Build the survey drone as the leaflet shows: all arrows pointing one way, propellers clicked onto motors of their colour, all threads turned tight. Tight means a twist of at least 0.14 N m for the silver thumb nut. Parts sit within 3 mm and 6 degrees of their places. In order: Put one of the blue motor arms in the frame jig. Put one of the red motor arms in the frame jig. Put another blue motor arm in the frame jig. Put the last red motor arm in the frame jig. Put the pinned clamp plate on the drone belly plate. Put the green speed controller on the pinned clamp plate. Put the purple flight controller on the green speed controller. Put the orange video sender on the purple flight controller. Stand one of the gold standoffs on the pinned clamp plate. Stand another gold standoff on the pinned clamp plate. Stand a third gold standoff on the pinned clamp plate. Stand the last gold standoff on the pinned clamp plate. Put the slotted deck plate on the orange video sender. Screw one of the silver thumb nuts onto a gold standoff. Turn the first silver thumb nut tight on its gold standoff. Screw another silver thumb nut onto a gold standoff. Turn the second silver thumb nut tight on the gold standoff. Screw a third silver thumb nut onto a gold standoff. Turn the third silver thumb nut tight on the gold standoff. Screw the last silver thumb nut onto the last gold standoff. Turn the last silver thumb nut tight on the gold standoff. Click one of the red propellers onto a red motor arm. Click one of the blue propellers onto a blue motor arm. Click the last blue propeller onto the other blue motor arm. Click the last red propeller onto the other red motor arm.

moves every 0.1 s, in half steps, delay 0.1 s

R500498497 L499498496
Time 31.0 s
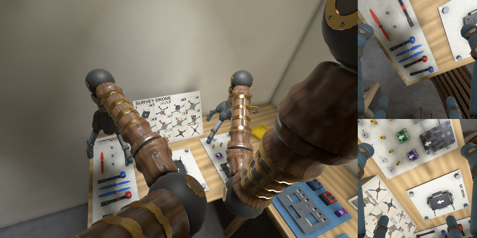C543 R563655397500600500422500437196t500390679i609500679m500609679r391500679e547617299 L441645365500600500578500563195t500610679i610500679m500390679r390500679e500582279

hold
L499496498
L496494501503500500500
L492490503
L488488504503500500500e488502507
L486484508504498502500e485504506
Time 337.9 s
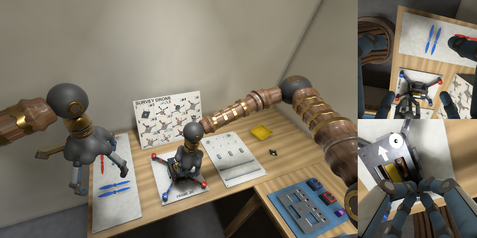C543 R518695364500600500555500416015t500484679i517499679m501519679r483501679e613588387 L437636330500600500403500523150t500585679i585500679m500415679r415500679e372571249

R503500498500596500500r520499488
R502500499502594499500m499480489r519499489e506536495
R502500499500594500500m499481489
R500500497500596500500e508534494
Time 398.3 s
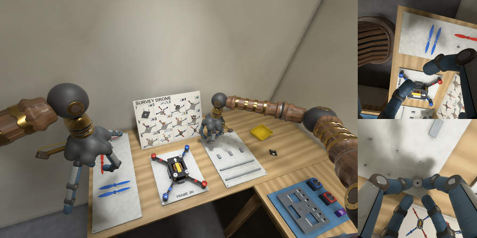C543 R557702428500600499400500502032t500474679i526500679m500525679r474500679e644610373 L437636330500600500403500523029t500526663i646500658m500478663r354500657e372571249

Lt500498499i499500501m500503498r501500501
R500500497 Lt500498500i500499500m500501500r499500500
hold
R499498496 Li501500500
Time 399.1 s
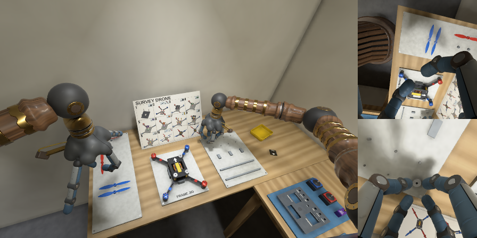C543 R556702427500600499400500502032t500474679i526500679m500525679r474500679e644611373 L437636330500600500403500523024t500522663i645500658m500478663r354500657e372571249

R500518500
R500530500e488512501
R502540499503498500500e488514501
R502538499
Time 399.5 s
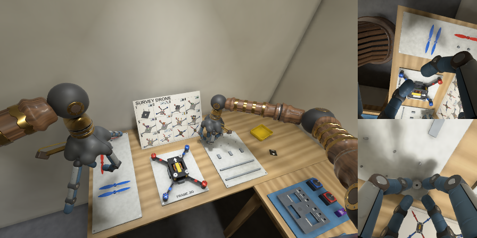C543 R556707428500600500400500501032t500474679i526500679m500525679r474500679e642613373 L437636330500600500403500523024t500522663i645500659m500478663r354500658e372571249

R502526499500500500500
R502512499
R502504499
Rt500502500i498500500m500498500r502500500
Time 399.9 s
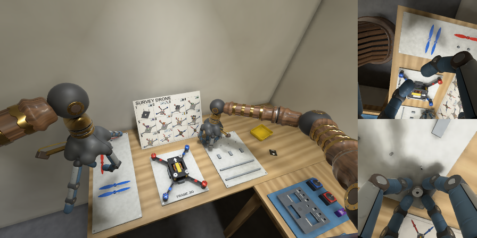C543 R556712428500600500400500501032t500474679i526500679m500525679r475500679e641615373 L437636330500600500403500523024t500522663i645500659m500478663r354500658e372571249

Rt500505500i495500500m500496500r505500500
hold
Rt500505500i495500500m500495500r505500500
Rt500505500i495500500m500495500r505500500
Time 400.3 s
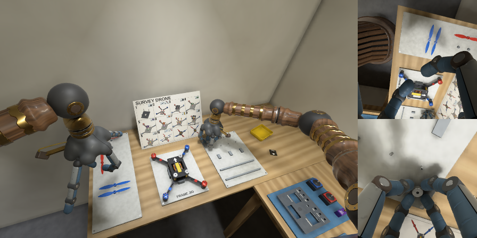C543 R556712428500600500400500501023t500479679i521500679m500521679r479500679e641615373 L437636330500600500403500523024t500522663i645500659m500478663r354500658e372571249

Rt500505500i495500500m500495500r505500500
Rt500505500i495500500m500495500r505500500
Rt500501499i498500499m500498499r502500499
Rt500504497i493500496m500493496r506500496
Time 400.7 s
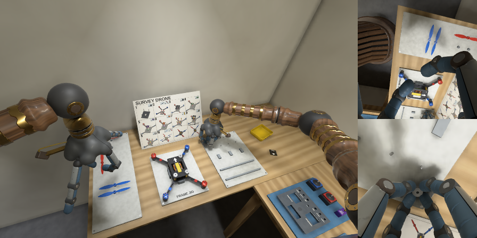C543 R556711428500600500400500501017t500483680i518500680m500519680r482500680e642615373 L437636330500600500403500523024t500522663i645500659m500478663r354500658e372571249

Rt500507495i489500493m500489493r511500493
Rt500508495i488500493m500488493r512500493
Rm500489494
hold
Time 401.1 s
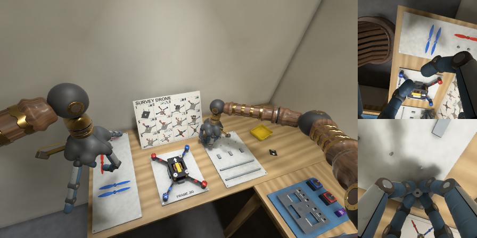C543 R556712428500600500400500501015t500483678i517500678m500517678r483500678e641615373 L437636330500600500403500523024t500522663i645500659m500478663r354500658e372571249

hold
R499484496500498500500
R494468492500490500500
R480458483500472500500
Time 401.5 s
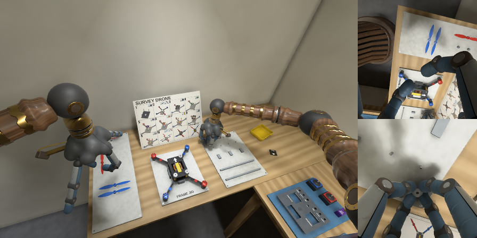C543 R556709427500600500400500498015t500483678i517500678m500517678r483500678e642613373 L437636330500600500403500523024t500522663i645500659m500478663r354500658e372571249

R464456472500450500500
R450458460500428500500e476466521
R440462453500414500500e466462525
R435466449500410500500e461468524
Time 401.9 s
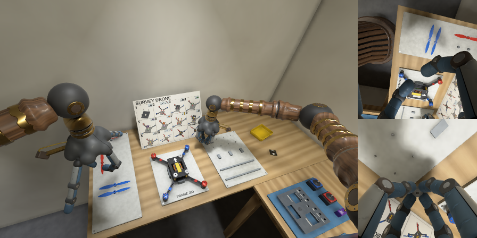C543 R545700419500600500414500449015t500483678i517500678m500517678r483500678e638606377 L437636330500600500403500523024t500522663i645500659m500478663r354500658e372571249

R433470447498408501500e455474524
R435474449498408501500e454474522
R436476451500408500500e448478521
R435478449500408500500e447480519
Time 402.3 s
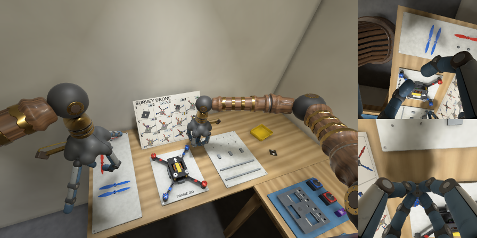C543 R530694408500600500468500405015t500483678i517500678m500517678r483500678e629600382 L437636330500600500403500523024t500522663i645500659m500478663r354500658e372571249

R435478449498408501500e446480518
R436480448498408501500e440480517
R436482451500408500500e439482515
R435482449500408500500i489501494m499489494r511499494e435484513
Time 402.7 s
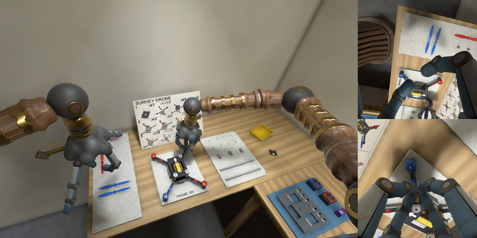C543 R515690397500600500538500408015t500483678i517500678m500517678r483500678e616595385 L437636330500600500403500523024t500522663i645500659m500478663r354500658e372571249

R436482448498408501500e436484511
R439482451498412501500e439484508
R444486455500418503500e442488506
R454488462501432502500
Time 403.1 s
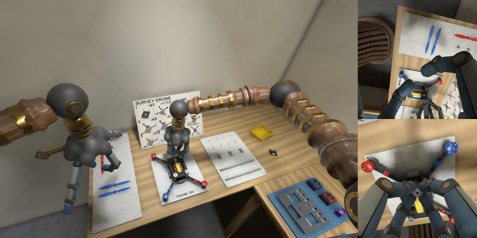C543 R501687387500600500588500452015t500483678i517500678m500517678r483500678e602591387 L437636330500600500403500523024t500522663i645500659m500478663r354500658e372571249

R466490471500446500500
R478494481498464501500
R489496488498480501500
hold
